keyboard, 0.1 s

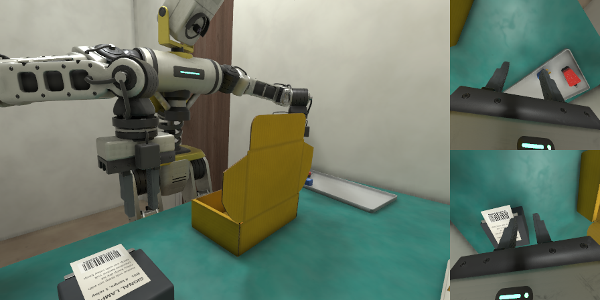R -139 184 371, 0 100 1, 72 -1 69, 30. L 252 197 811, 0 100 0, 30 0 95, 58. Base. Camera 1129, 1 22 98, 100 -3 0

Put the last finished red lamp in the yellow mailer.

L> d15 f2 w22 q5
